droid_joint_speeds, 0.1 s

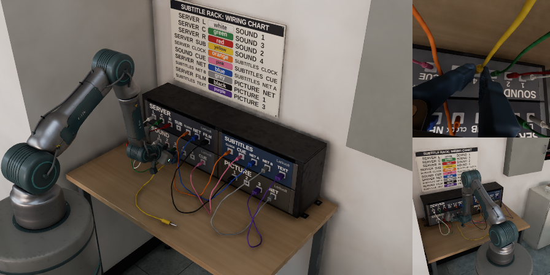R joints 8 56 117 -4 -50 11, 680 -84 66, 84 -7 -54, 19 97 16, 13. Torso joints 232. Base. Camera -738 -980 1170, 76 40 -52, 46 -89 -1

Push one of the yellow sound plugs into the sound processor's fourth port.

[0.00, 0.01, -0.06, -0.01, 0.06, 0.01, 0.90, 0.000, 0.000, 0.000, 0.00]
